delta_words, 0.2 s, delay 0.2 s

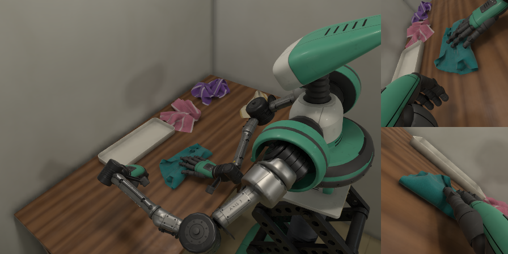R -6 952 837, -25 94 24, -70 -34 63, 33, tips 57 103 75, 27 144 97, 5 159 95, -17 145 97, -40 123 85. L -214 841 706, -1 100 2, -33 1 -94, 51, tips 14 -14 124, 21 -79 125, 4 -80 126, -13 -80 122, -28 -82 109. Base. Camera 1708, -2 62 78, 100 4 0

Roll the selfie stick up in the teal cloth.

R right 12 near 11 tipaway 0 close 3t499500500i500500500m500495506r500499501l500500500 L right 0 open 1t500501500i500500500m500500500r500500500l500500500 B500500500
